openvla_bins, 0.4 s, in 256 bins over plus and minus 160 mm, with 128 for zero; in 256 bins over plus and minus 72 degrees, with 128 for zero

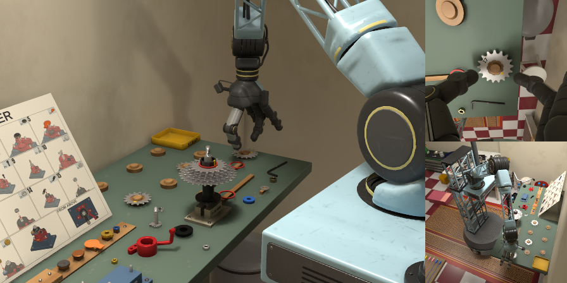R 92 -2 1580, 0 93 36, 61 -28 74, 60, tips 0 -42 167, 30 123 159, 0 40 169, -30 125 157. Camera 618, 0 -93 -36

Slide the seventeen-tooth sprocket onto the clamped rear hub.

127 143 134 128 128 128 99 128 128 128 128 128 128 128 128 128 128 128 128
